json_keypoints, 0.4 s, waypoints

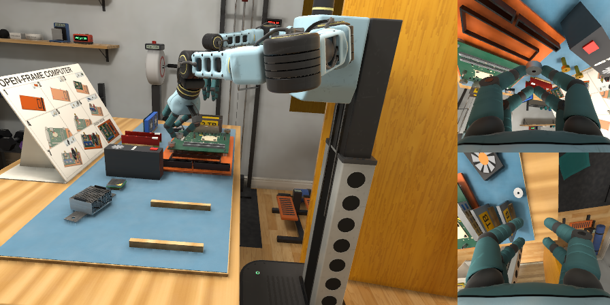R 400 -320 143, 0 0 -100, -14 -99 0, 30, tips 19 -23 131, 19 24 131, -19 23 131, -19 -23 131. L 454 155 132, 28 -41 -87, 83 56 0, 18, tips 19 17 130, 19 -17 130, -19 -7 127, -19 7 127. Base. Camera 289 1030 396, 1 -94 -35, -100 -4 6
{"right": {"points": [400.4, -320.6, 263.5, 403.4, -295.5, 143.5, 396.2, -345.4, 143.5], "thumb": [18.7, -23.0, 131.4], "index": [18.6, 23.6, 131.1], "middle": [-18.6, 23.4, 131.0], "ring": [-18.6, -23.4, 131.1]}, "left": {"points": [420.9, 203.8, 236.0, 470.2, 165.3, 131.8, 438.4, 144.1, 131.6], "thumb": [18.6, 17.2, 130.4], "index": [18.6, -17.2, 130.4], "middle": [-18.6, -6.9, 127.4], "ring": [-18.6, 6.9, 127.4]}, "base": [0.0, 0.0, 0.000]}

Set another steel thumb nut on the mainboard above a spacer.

{"right": {"points": [400.4, -320.7, 263.4, 403.5, -295.6, 143.4, 396.3, -345.7, 143.4], "index": [18.6, 24.1, 131.0], "middle": [-18.6, 23.1, 131.1], "ring": [-18.6, -23.1, 131.2]}, "left": {"points": [347.0, 118.7, 223.6, 362.4, 60.2, 119.3, 338.8, 58.7, 119.3], "thumb": [18.6, 9.8, 128.2], "index": [18.6, -5.5, 126.2], "middle": [-18.6, -5.5, 126.7], "ring": [-18.6, 5.6, 126.7]}, "base": [0.0, 0.1, 0.000]}
